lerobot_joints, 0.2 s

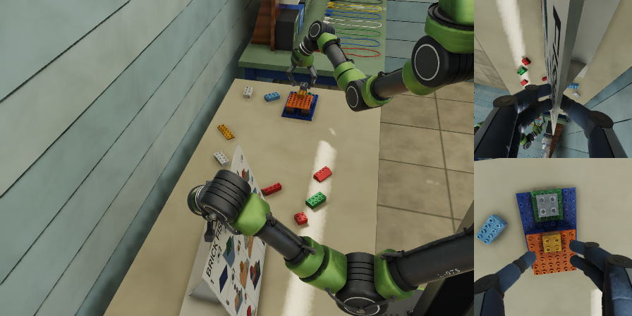R joints 73 40 66 30 -85 127, 317 -823 854, -5 2 -100, -95 29 6, 45, tips 0 -32 145, 12 30 146, -12 31 146. L joints -13 33 101 26 -95 -153, 595 -30 1007, -24 -54 -81, 97 -21 -14, 0, tips 0 7 145, 12 -9 146, -12 -5 146. Torso joints 540. Base. Camera 531 580 1724, 4 -74 -67, -100 -1 -4
{"right_j1.pos": 72.9, "right_j2.pos": 40.3, "right_j3.pos": 66.4, "right_j4.pos": 30.0, "right_j5.pos": -84.7, "right_j6.pos": 127.4, "right_grip.pos": 36, "right_thumb_x.pos": 0.0, "right_thumb_y.pos": -32.1, "right_thumb_z.pos": 145.1, "right_index_x.pos": 11.5, "right_index_y.pos": 30.4, "right_index_z.pos": 146.2, "right_middle_x.pos": -11.5, "right_middle_y.pos": 30.5, "right_middle_z.pos": 146.2, "left_j1.pos": -12.8, "left_j2.pos": 33.2, "left_j3.pos": 100.6, "left_j4.pos": 26.4, "left_j5.pos": -95.3, "left_j6.pos": -152.5, "left_grip.pos": 0, "left_thumb_x.pos": 0.0, "left_thumb_y.pos": 7.5, "left_thumb_z.pos": 144.7, "left_index_x.pos": 11.5, "left_index_y.pos": -8.9, "left_index_z.pos": 145.7, "left_middle_x.pos": -11.5, "left_middle_y.pos": -5.3, "left_middle_z.pos": 145.6, "t1.pos": 540.0, "forward.pos": 0.0, "left.pos": 0.0, "turn_left.pos": 0.0}

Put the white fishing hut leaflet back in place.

{"right_j1.pos": 73.0, "right_j2.pos": 40.3, "right_j3.pos": 66.5, "right_j4.pos": 30.0, "right_j5.pos": -84.8, "right_j6.pos": 127.4, "right_grip.pos": 36, "right_thumb_x.pos": 0.0, "right_thumb_y.pos": -32.3, "right_thumb_z.pos": 145.1, "right_index_x.pos": 11.5, "right_index_y.pos": 30.5, "right_index_z.pos": 146.1, "right_middle_x.pos": -11.5, "right_middle_y.pos": 30.6, "right_middle_z.pos": 146.1, "left_j1.pos": -12.7, "left_j2.pos": 39.1, "left_j3.pos": 87.9, "left_j4.pos": 26.2, "left_j5.pos": -94.9, "left_j6.pos": -153.0, "left_grip.pos": 0, "left_thumb_x.pos": 0.0, "left_thumb_y.pos": -8.4, "left_thumb_z.pos": 137.1, "left_index_x.pos": 11.5, "left_index_y.pos": 7.3, "left_index_z.pos": 137.7, "left_middle_x.pos": -11.5, "left_middle_y.pos": 12.9, "left_middle_z.pos": 135.8, "t1.pos": 539.8, "forward.pos": 0.0, "left.pos": -0.3, "turn_left.pos": 0.0}
